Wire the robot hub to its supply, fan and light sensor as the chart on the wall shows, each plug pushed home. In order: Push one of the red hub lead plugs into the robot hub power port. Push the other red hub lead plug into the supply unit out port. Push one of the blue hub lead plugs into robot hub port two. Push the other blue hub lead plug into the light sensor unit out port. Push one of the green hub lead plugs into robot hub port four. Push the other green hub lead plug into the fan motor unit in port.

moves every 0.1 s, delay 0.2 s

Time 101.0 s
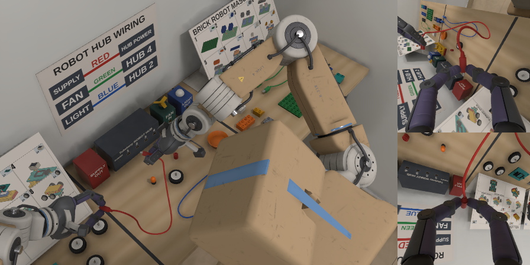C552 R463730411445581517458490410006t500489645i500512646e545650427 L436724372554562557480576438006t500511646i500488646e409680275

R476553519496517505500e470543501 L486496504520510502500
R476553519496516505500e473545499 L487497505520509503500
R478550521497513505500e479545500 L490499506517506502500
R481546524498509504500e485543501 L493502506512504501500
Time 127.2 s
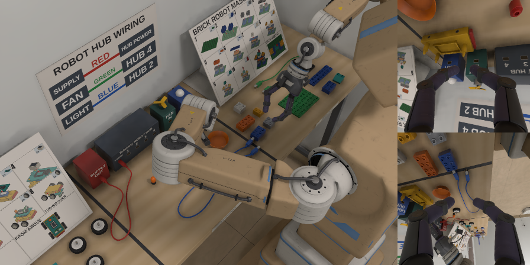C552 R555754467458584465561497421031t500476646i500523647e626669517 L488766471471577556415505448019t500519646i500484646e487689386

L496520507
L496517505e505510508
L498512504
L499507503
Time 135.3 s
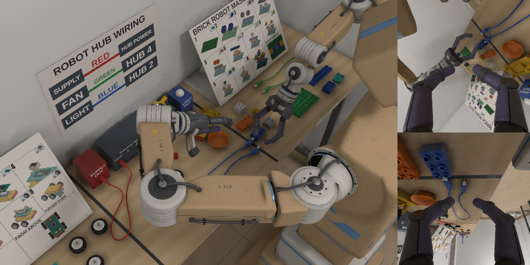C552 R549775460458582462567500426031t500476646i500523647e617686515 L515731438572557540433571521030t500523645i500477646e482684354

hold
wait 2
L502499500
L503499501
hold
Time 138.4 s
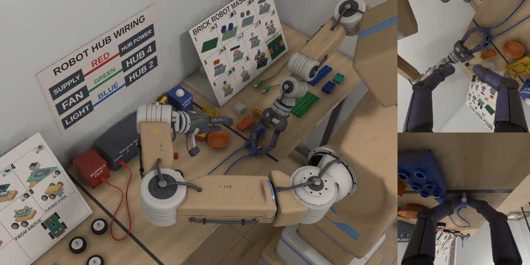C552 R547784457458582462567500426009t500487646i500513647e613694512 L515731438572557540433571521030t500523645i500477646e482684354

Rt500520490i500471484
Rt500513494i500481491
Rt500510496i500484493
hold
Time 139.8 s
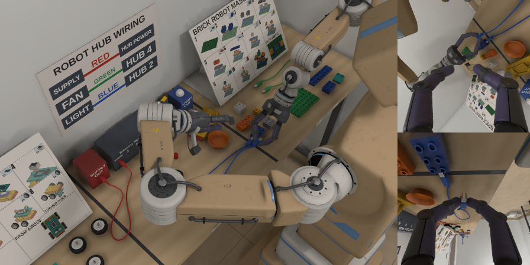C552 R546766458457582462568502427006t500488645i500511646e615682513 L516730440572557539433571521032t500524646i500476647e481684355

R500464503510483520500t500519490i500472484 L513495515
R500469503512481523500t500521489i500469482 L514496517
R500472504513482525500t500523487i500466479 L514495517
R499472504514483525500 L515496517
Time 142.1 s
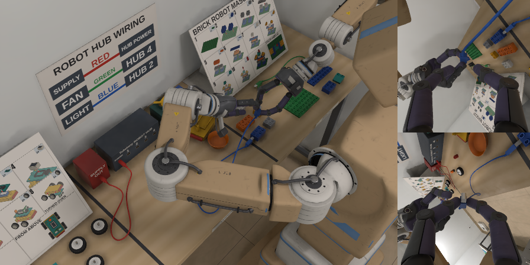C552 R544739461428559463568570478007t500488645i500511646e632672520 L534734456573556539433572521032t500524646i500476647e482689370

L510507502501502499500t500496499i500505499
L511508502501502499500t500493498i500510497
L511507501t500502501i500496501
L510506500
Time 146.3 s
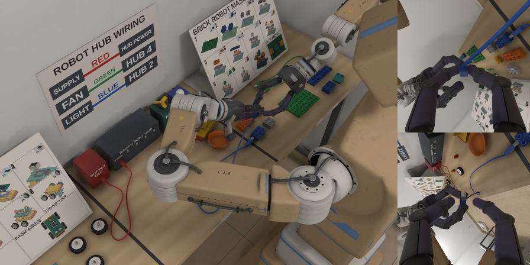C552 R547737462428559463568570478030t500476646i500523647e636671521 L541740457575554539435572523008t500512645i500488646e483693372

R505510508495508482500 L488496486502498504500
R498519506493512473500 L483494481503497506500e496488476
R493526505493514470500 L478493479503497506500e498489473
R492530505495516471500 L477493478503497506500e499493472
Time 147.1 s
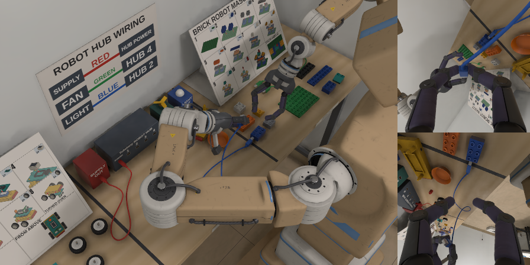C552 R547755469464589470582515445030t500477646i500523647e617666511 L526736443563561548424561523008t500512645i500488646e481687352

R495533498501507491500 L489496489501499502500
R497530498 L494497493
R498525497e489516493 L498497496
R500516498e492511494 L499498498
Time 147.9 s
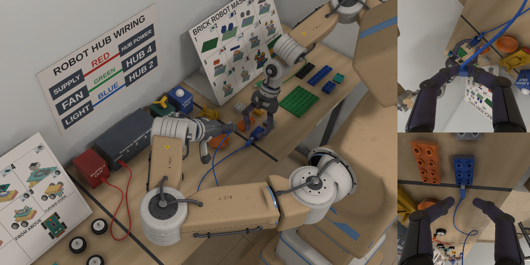C552 R544774468477594475575501434030t500477646i500523647e604677503 L519735437560562550421558522008t500512645i500488646e482686345

L502498500
hold
L503498500
hold
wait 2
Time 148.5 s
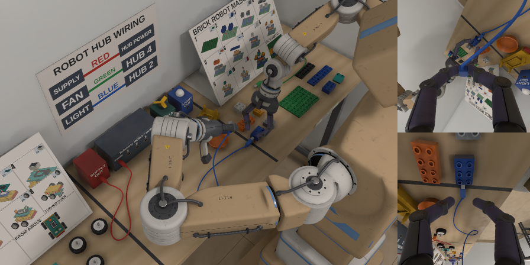C552 R544774468477594475575501434030t500477646i500523647e604677503 L519735437560562550421558522008t500512645i500488646e482686345

R500503499t500502499i500496499
R498507498500499499500t500506499i500491498
R497511497500498499500t500502500i500497500
R498513498t500505499i500493498 L501498500
R499514499t500497501i500504501
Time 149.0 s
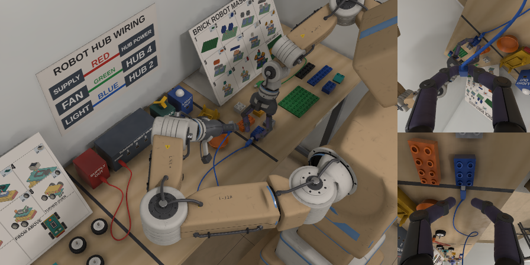C552 R542777467479594474576500435021t500480645i500517645e602679501 L519735437560562550421558522008t500512645i500488646e482686345

R501514499
R501512499t500497501
R501510499
R501505499
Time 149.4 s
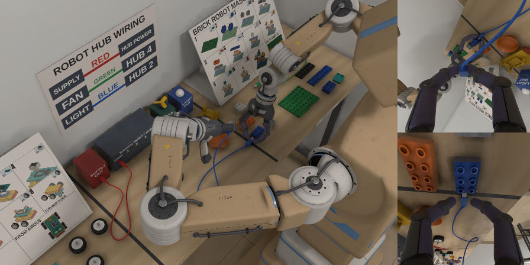C552 R542784467479594474577500436026t500478646i500521646e600684500 L519735438560562550421558522008t500512645i500488646e482686345

hold
hold
Rt500505500i500496500
hold
Ri500496500
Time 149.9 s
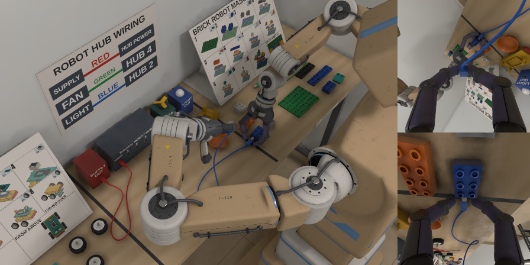C552 R542784467478594474577500436026t500478646i500521646e600685500 L519735438560562550421558522008t500512645i500488646e482686345

Rt500505500i500496500
Rt500505500i500496500
Ri500496500
Rt500505500i500496500
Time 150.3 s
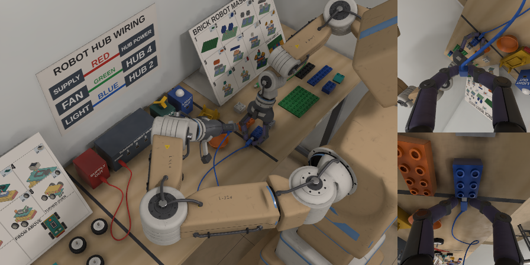C552 R542784466478594474577500436016t500484646i500516646e600685500 L519735437560562550421558522008t500512645i500488646e482686345

Rt500505500i500496500
Rt500505500i500495500
Rt500505498i500492497 Lt500476488i500535478
Rt500514493i500479489
Rt500522487i500467480
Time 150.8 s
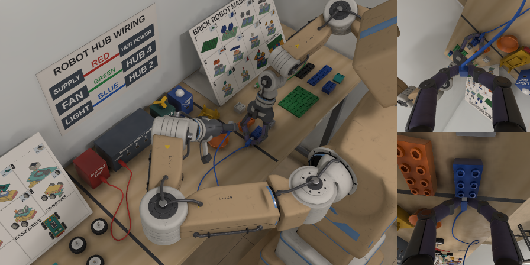C552 R542784467478594474577500436009t500488647i500513647e600685500 L519735437560562550421558522008t500512645i500488646e482686345

Rt500524486i500466479
Rt500524487i500466479
R502499500t500521489i500468482
Rt500517492i500473486
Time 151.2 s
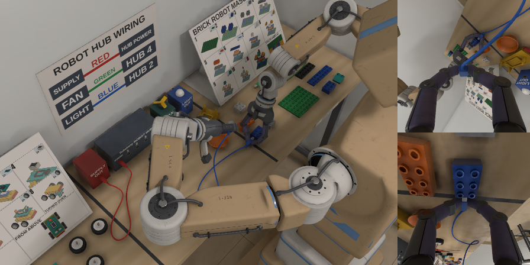C552 R542785466478594474577500436006t500490645i500512646e600685500 L519735437560562550421558522008t500512645i500488646e482686345

Rt500520490i500470483
R501493499t500514493i500478489 L501497499500499501500
R499482498t500513494i500480490 L499493497499499501500
R497468495t500510496i500483493 L497487495499498502500
R495456492 L494482492498497503500
R494447488499496504500t500511495 L491478490497494504500
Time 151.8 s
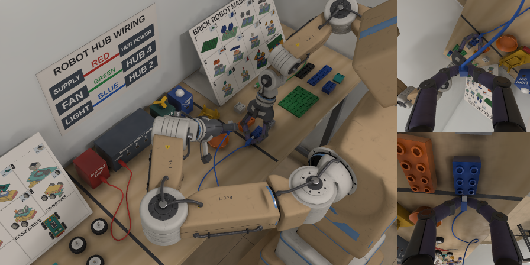C552 R541780466478594474577500436006t500489645i500512646e601681500 L518733437559563551421557521008t500512645i500488646e483685344

R494442485497490509500t500514493i500479490e512466503 L488475488496490507500
R494439484497487514500t500516492i500476488e517466506 L487473486495488509500
R494439483497486515500t500519491i500473485e518470506 L486472486495487509500
R493438482498486516500t500520489i500469482 L484471486495487508500
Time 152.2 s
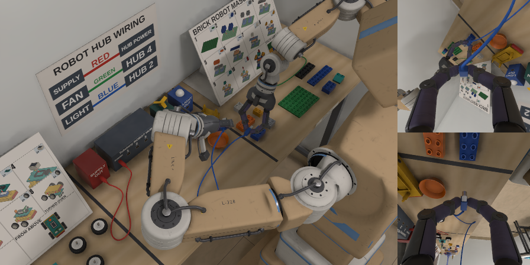C552 R537755460471591470583508444006t500489645i500512646e605666501 L512723432545571554414550507008t500512645i500488646e484680338

R492438482498487516500t500523488i500467480 L483472485495487508500
R492438481498487516500t500523487i500465478 L484472485496487509500
R493439481499487516500 L485472486496487509500
R493441481500488517500e514480497 L483476487496487509500e506481498
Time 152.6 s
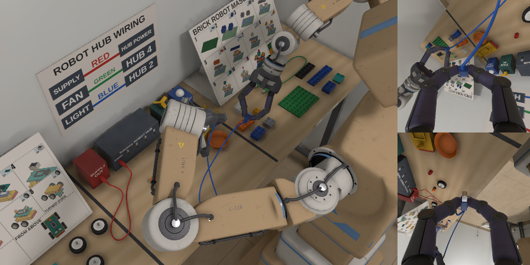C552 R533729452457581461588527461005t500490645i500512646e613655502 L504712425525578557409539487008t500512646i500488646e487674334

R492443479500488519500t500521489i500468481e512482496 L481482489496486509500e506480498
R491448476501488520500t500522488i500467480 L478492493496485510500e505483500
R489453474502488520500t500520490i500470483 L475502497497484510500e504486502
R489459474502489520500t500522488i500467480 L473510500498484510500e503489503
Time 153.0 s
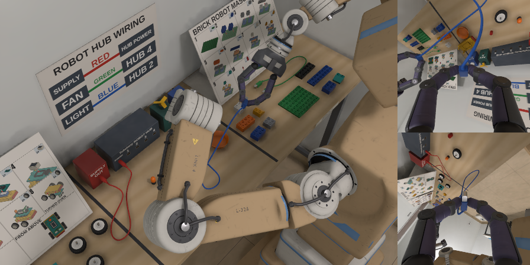C552 R529705443445569454583551477005t500490645i500512646e618647501 L495705421503583556409526467008t500512646i500488646e489666333

R490463474502490521500t500517492i500473486 L473514502498484511500e502488505
R492471478502493518500t500512494i500479490 L477520505499486510500e500491508
R494478483502495513500t500515493i500476488 L480526507500489508500e497499511
R496486488501497508500t500514494i500478489 L483532510500492506500e493506514
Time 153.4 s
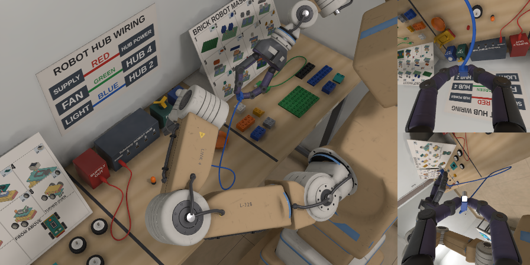C552 R524691433436556448570571489006t500489645i500512646e618645498 L484710422482583552415514449008t500512646i500488646e490662334

R497492492500498505500t500511495i500483492 L485538512500493505500e491510518
R498496495500499504500 L487540514500494504500
R499497496500499504500 L488540514500495504500
R499497495500499503500 L488540514501495504500
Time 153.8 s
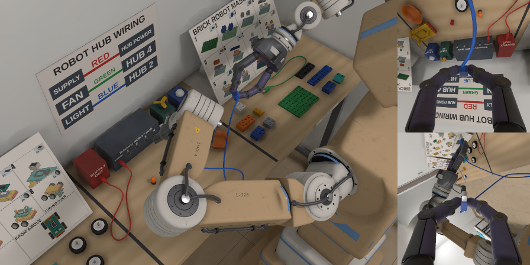C552 R521686429432550446562578493006t500489646i500512646e617645497 L476725426469582549421507439008t500512646i500488646e487665341

R499497494501499503500 L488541513501495504500
R498496495501499503500 L488540513501495504500
R499496495500499503500 L489539513501495503500
R500497496500499503500 L490535512501496503500
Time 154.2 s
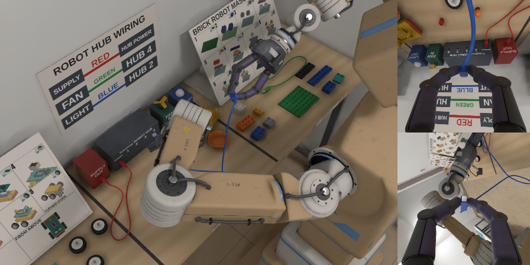C552 R520685427431548446559581495006t500489646i500512646e616645496 L469742432462580547426504433008t500512646i500488646e483672350

R500498496500499503500 L492529510500497503500
R500498497 L496518506500498502500
R501498499 L499508503
hold
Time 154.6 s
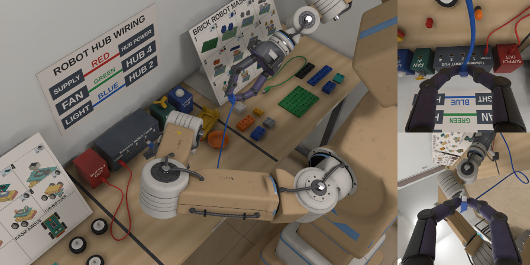C552 R519685425430545445556583496006t500489646i500512646e615645495 L464756437456578544430501429008t500512646i500488646e482679357

hold
hold
hold
hold
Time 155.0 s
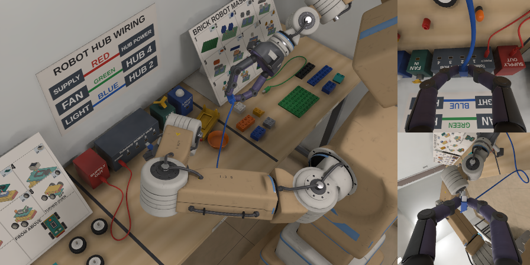C552 R519684425430545445556583496006t500489646i500512646e615645495 L464757437456578545430501429008t500512646i500488646e482679357

hold
hold
R502498500501500500500
hold
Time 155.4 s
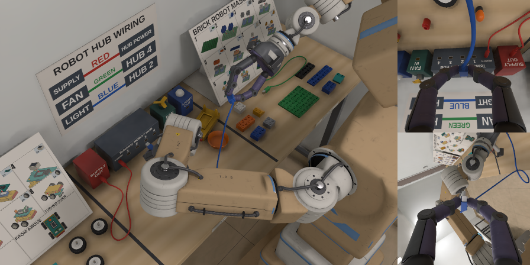C552 R519684425430545445556583496006t500489646i500512646e615645495 L464757437456578545430501429008t500512646i500488646e482679357

hold
hold
R502499500
hold
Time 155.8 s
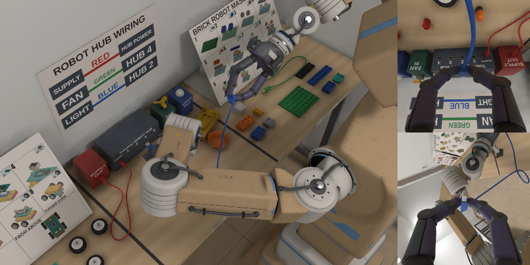C552 R519684425430545445556583497006t500489646i500512646e615645495 L464757437456578545430501429008t500512646i500488646e482679357

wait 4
R505493503 L501498501
R507487506 L501498502
R510481510 L501499503
R512478512 L500499504501500501500
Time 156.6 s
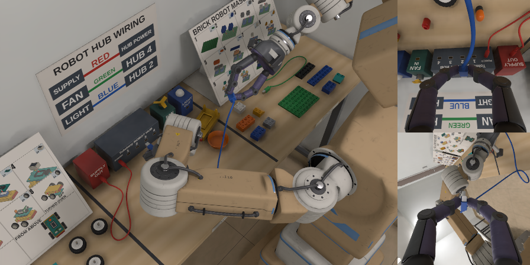C552 R520682426430545445556583497006t500489646i500512646e617644496 L464757437456578545430501429008t500512646i500488646e482679358

R513476514 L499499505
R513475514 L499499505
R513475513 L499499505500501500500
R513476513 L499500504
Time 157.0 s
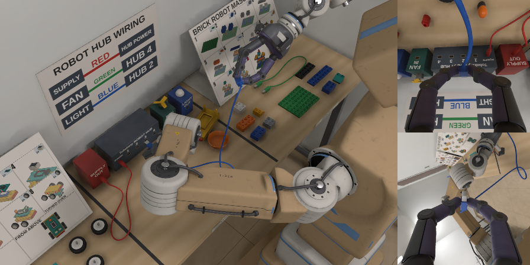C552 R524673432430545445556583497006t500489646i500512646e624641498 L463757439455577545430501429008t500512646i500488646e482680359

R511480511 L499503504
R509484508 L499507504
R506489505 L499512504
R503494503 L498516504
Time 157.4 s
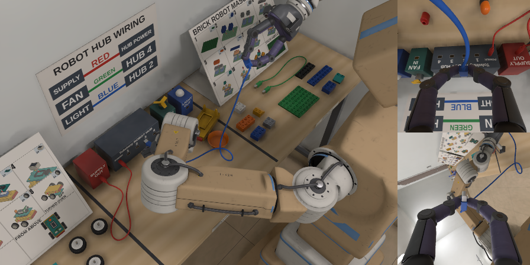C552 R529664437430545445556583497006t500489646i500512646e629639500 L462760442456577545429501429008t500512646i500488646e482681360

R503497502 L498518504e500510508
R503497501 L498517504e499509508
L499517503e499510507
R502498500 L499517502
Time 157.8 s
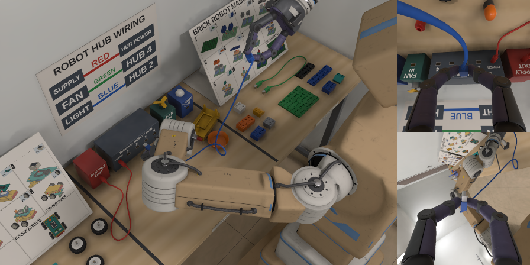C552 R529663437430545445556583497006t500489646i500512646e631638500 L460767443456577545429501429008t500512646i500488646e482685363

L499517500
L500515500
L501511501
L501509500
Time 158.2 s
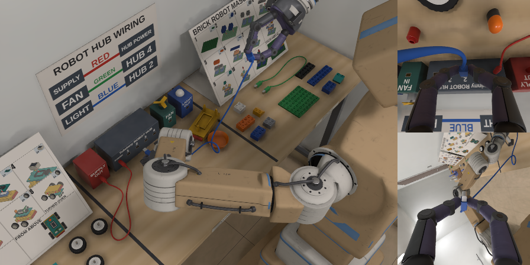C552 R529663437430545445556583497006t500489646i500512646e631638500 L460776444456577545429501429008t500512646i500488646e482690365

L501504500
hold
hold
hold
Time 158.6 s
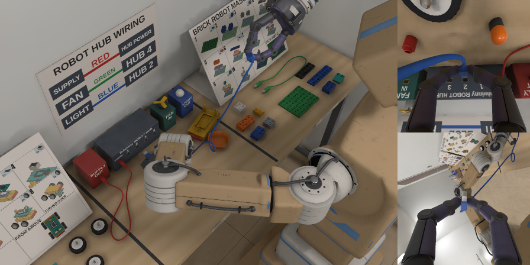C552 R529663437430545445556583497006t500489646i500512646e631638500 L459778444456577546429501429008t500512646i500488646e482692366

hold
hold
hold
hold
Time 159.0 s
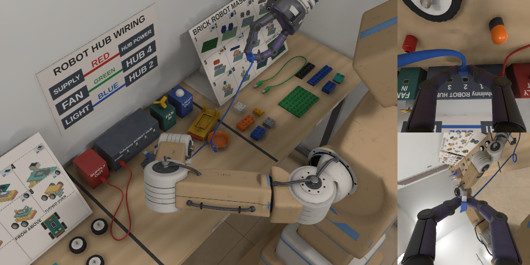C552 R529663437430545445556583497006t500489646i500512646e631638500 L459778444456577546429501429008t500512646i500488646e482692365

hold
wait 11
L499498502
L495497505501500500500
L493497508
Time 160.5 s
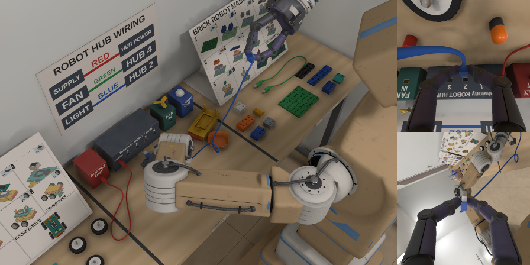C552 R529663437430545445556583497006t500489646i500512646e631638500 L459778444456577546429501429008t500512646i500488646e482692366

L492497509
L492497508
L493497506
L495498505
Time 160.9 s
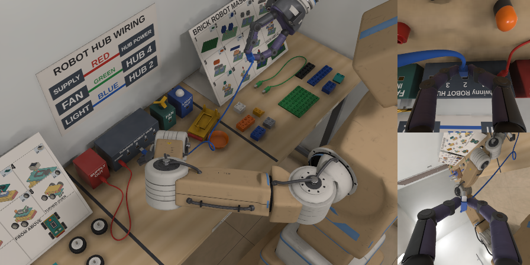C552 R529663437430545445556583497006t500489646i500512646e631638500 L455777448456577546429502429008t500512646i500488646e482692368

L496498505
L497498504
L498498504
hold
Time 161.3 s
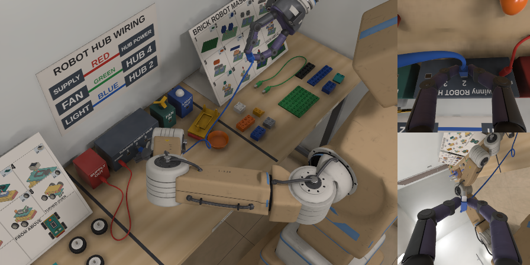C552 R529663437430545445556583497006t500489646i500512646e631638500 L453778450456577546429502429008t500512646i500487646e483692370

L499497502
hold
hold
L498497503
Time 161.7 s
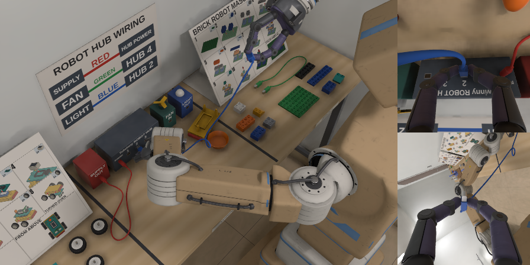C552 R529663437430545445556583497006t500489646i500512646e630638500 L453778450456577546429502429008t500512646i500488646e483692370

L497497504
L496496505
L495496506
L494496507e501497507
